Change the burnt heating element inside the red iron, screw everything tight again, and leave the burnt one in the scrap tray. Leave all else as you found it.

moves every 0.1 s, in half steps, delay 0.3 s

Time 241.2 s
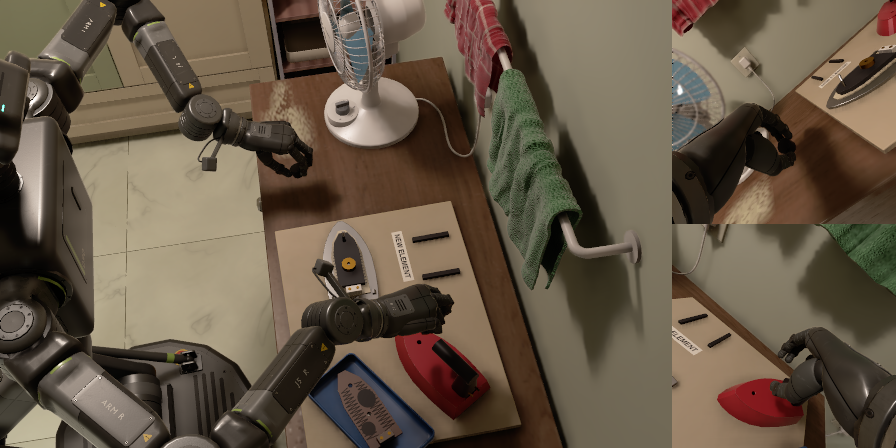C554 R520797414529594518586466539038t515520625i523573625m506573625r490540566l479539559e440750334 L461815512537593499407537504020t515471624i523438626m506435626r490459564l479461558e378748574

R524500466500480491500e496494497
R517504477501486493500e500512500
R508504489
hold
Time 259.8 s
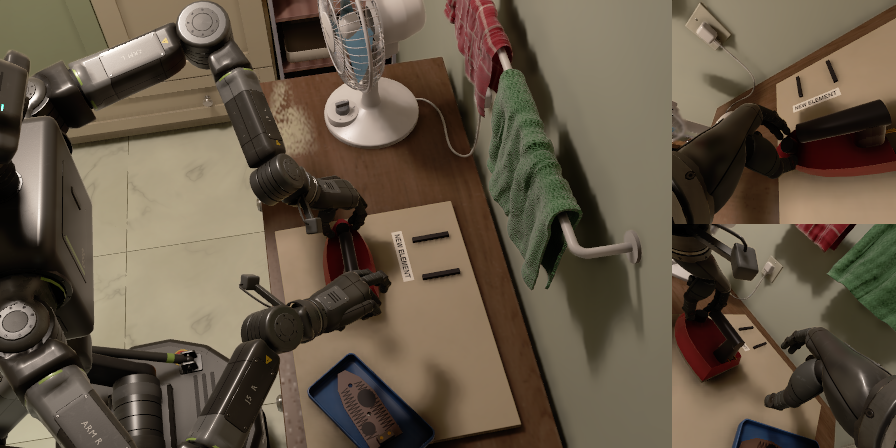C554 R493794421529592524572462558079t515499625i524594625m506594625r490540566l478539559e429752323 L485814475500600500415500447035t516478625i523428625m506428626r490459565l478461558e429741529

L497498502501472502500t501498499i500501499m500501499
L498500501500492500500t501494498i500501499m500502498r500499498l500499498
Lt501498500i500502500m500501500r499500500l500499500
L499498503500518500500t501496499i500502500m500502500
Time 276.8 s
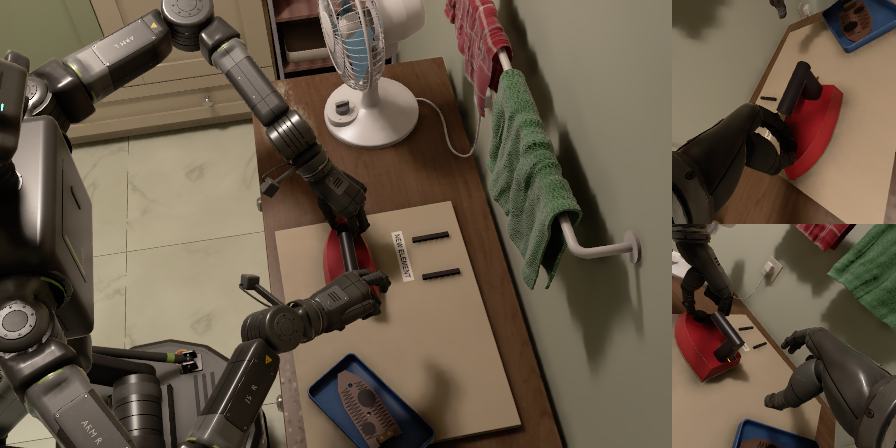C554 R493794421529592524572462558079t515499625i524594625m506594625r490540566l478539559e429752323 L485815475500600500416499554020t515471624i524435625m507436625r490458558l478459553e418744547

L496496500500470500500t500501500i500499500m500499500
L496496500500440500500t501502500i500499500m500499500
L496494500500412500500t501502500i500498500m500498500
L498494501501392497500t500503500i500498500m500498500
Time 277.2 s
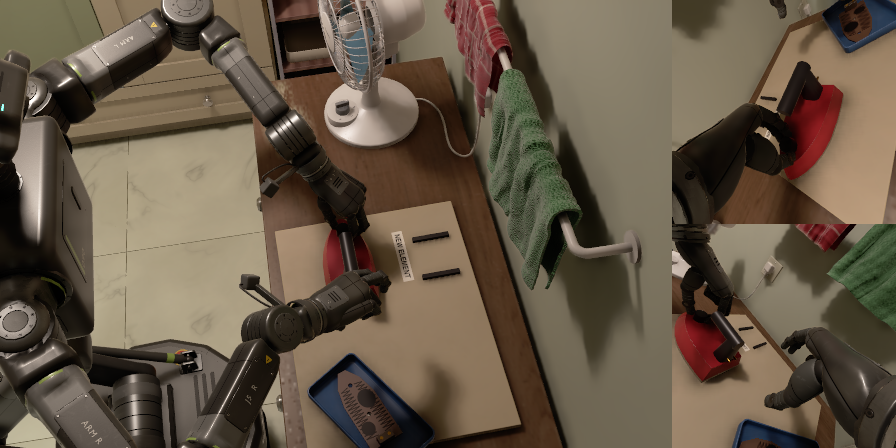C554 R493794421529592524572462558079t515499625i524594625m506594625r490540566l478539559e429752323 L485815475500600500415499553020t515471624i524435625m507436625r490458558l478459553e418743547

L500494500501382497500t500506500i500495500m500496499r500500501l500500501
L500498500500382500500t500505500i499495500m500496500r500501504l501502503
L500498500500382500500i499497500r500501504e550518405
L498500501500384500500t500496500i500504500m500502501r500501507l501501506
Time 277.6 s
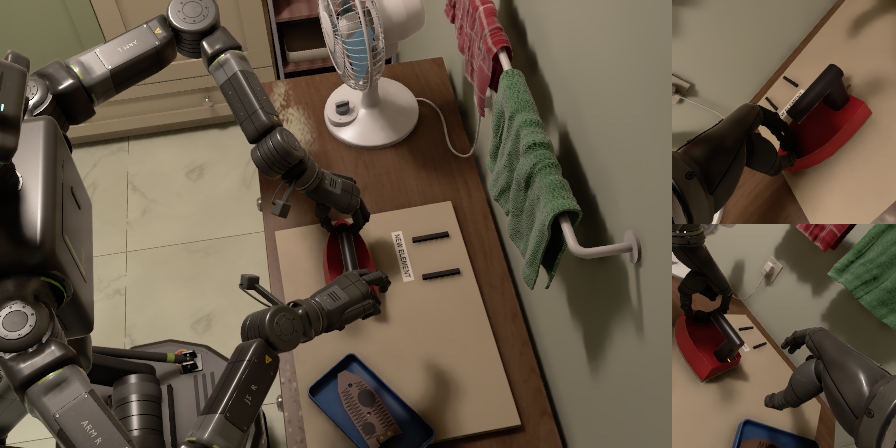C554 R493794421529592524572462558079t515499625i524594625m506594625r490540566l478539559e429752323 L484814475499600500400499501026t515473624i524432626m507432625r490458558l478459553e422745542

L496500500502396499500t500494500m500505500l500500504
L496502500501416502500i500506500m500505500r500500503e523522430
L497500502501450502500t500498500i500502500m500501500
Lt500495499i499503499m499503499r500500498l500500499
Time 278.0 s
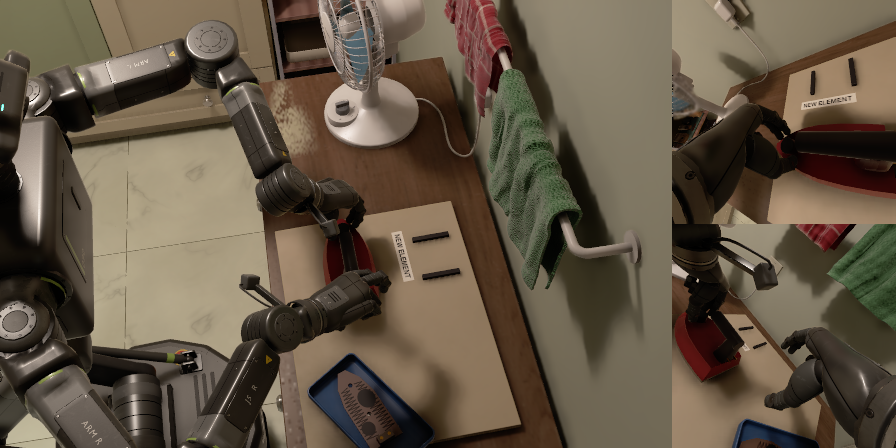C554 R493794421529593524572462558079t515499625i524594625m506594625r490540566l478539559e429752323 L485814475500600500430500428033t515477624i524429626m507429625r490460563l479461557e431750526

Lt501494498r500500497l501500497
L498498501500506500500i500502499r500500497
L499498503500530500500i500502500r500500497l501499497
L499498503500560500500i500503500r500500497
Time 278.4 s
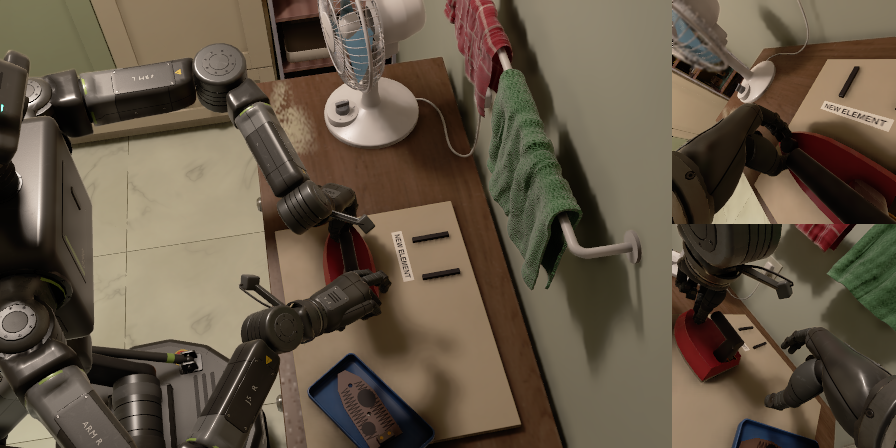C554 R493794421529592524572462558079t515499625i524594625m506594625r490540566l478539559e429752324 L484814475499600500464500407023t515473624i524434625m506434625r490460566l478461559e434753517

L499498503499588498500m500501500l500499498e476476571
L497498504500608500500t499495499r500499498l500499498
L497498502500618500500r500499498e457476591
L497498502500620500500
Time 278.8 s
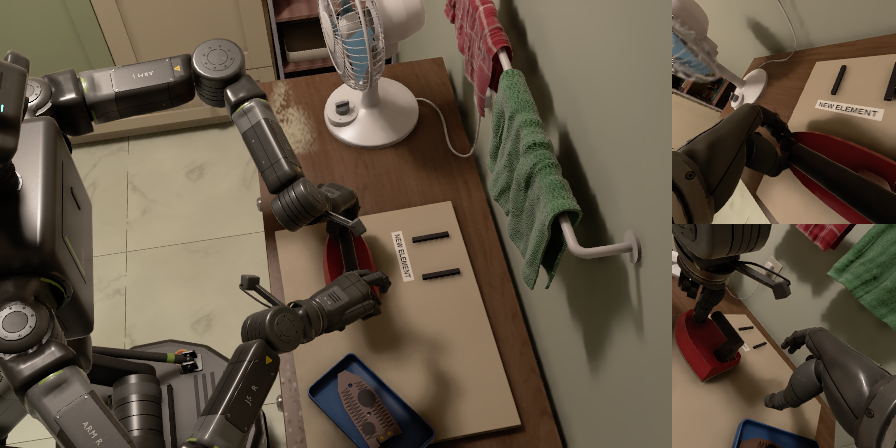C554 R493794421529592524572462558079t515499625i524594625m506594625r490540566l478539559e429752324 L485815474499600500446500416021t516471624i524435625m506436625r490460561l479460555e432752521

L497498502498618501500r500499498l500500499e449484581
L497500502498614501500m500502499
L497500502497602499500i499503499
L497498502499586498500t500497500e480488525
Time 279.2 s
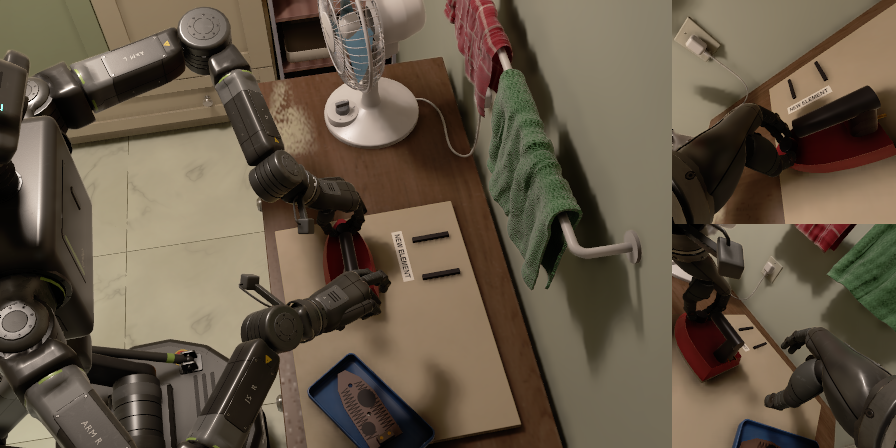C554 R493794421529592524572462558079t515499625i524594625m506594625r490540566l478539559e429752324 L485815474499600501403499476020t515471624i524435625m506436625r490459559l479459554e425747537

L498498501499554498500t500499500i500501500m500501500
L498496501499520498500t500501500i501500500m500499500
L496496500498480501500t500501500i500499500
L496496500498446501500t500502500i500498500m500498500
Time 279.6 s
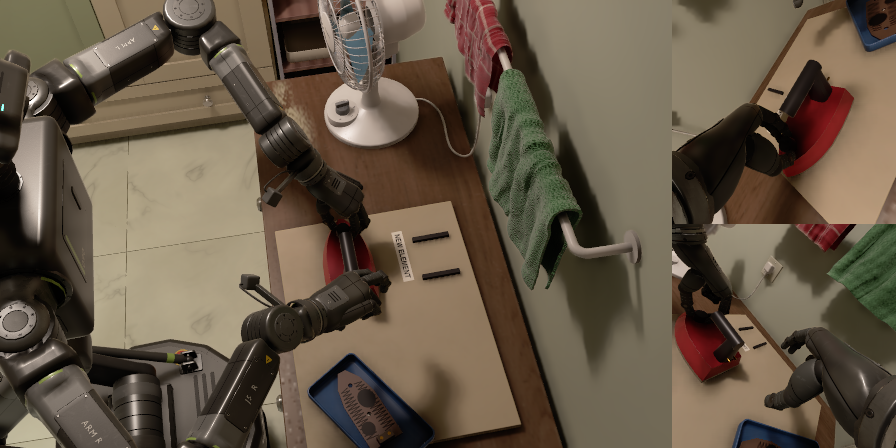C554 R493794421529592524572462558079t515499625i524594625m506594625r490540566l478539559e429752323 L484815475499600501411499545020t515470624i523434625m506436625r490458558l478459553e418745547

L497496499500414500500t500503500i500498500m500497500
L500494500499394498500t500504500i500496500m500496500
L499494498501384497500
L500496500502380499500t500502500i500497500r500500502l500500502e552516416
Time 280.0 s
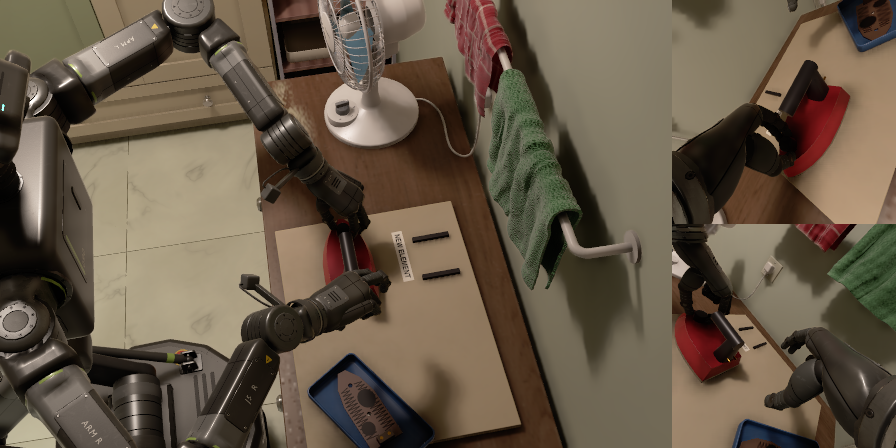C554 R493794421529592524572462558079t515499625i524594625m506594625r490540566l478539559e429752323 L484815475499600501407499538023t515472624i524433626m506434625r490458558l478459553e418745547

L500498500500380500500t500502500m500499500l500501504
L498500501500382500500t500499501i500504500m500502501r500502508l501502506e545520404
L496502500500396500500t500496501i500506500m500504501
L496500500503412501500i500506500m500505500
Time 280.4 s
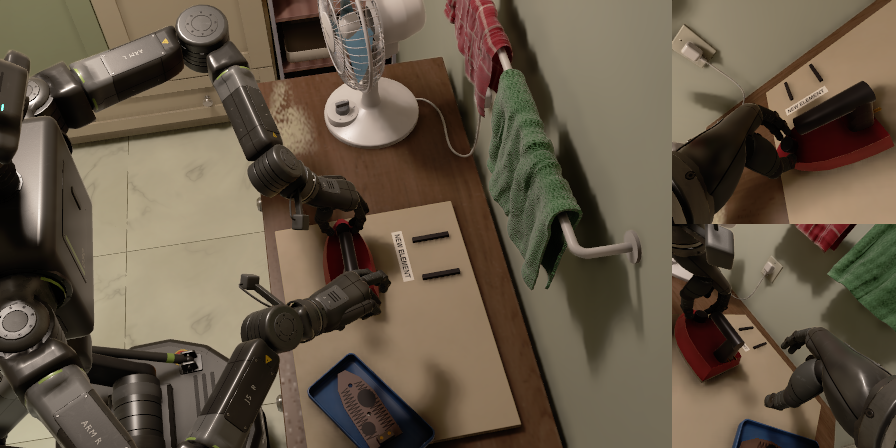C554 R493794421529592524572462558079t515499625i524594625m506594625r490540566l478539559e429752323 L485814475499600500407499464031t515475624i524429626m506430625r490458558l478459553e426748535

L496500500501446502500t500498499i500502499m500502499
Lt500494498i499504499m500503498r500499499l500499499
L497500502500496500500t501493498m500503499r500500497l500500498
L497498504500504500500l501500497
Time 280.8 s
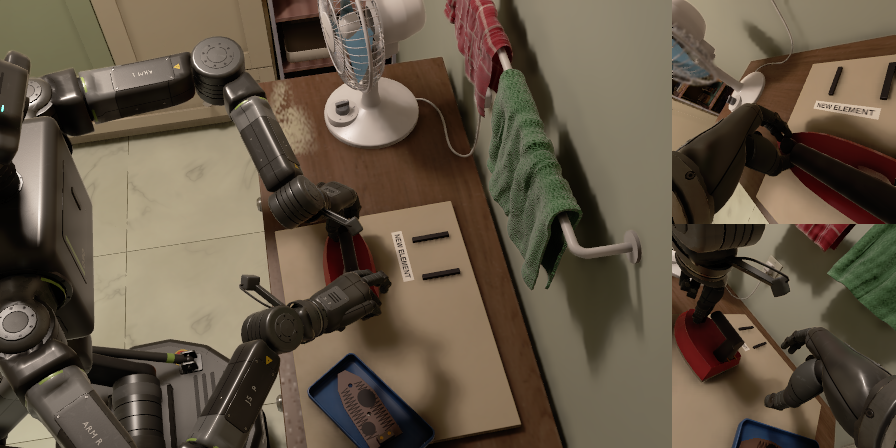C554 R493794421529593524572462557079t515499625i524594625m506594625r490540566l478539559e429752323 L485814475500600500454500411025t515473625i524434626m506433626r490460566l479461559e433753519

L497498504500526500500r500500497l501500497
L499498503500556500500r500500497e489480541
L499498503500586500500r500500497l500499498
L499498503500608500500t500495499i500503499
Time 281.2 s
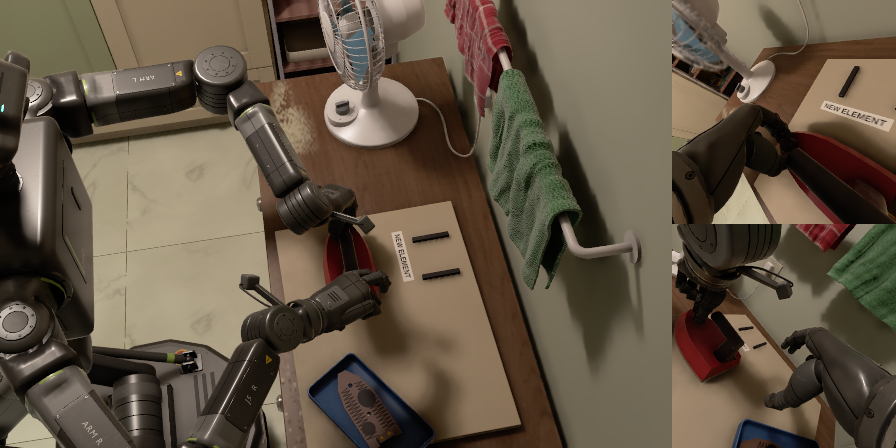C554 R493794421529592524572462558079t515499625i524594625m506594625r490540566l478539559e429752324 L484815474500600500463500407020t515471624i523435625m506436624r490460564l479461557e433754517

L497498502500616500500r500499498l500499498e457478591
L497498502500620500500t499494499
L498498501498618501500t499495499l500499499e452484578
L498500501497614499500r499499499
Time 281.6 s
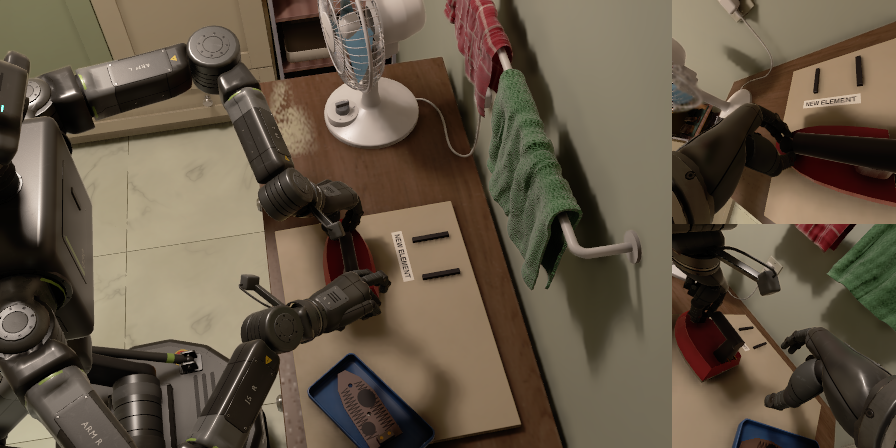C554 R493794421529592524572462558079t515499625i524594625m506594625r490540566l478539559e429752324 L485815474499600500421500438020t516471624i523436625m506436624r491460560l479460554e430750529

L497498502497604499500
L497500502497588499500e477486529
L497498499499556498500i499505499m500502499r500499499
Lm500503499
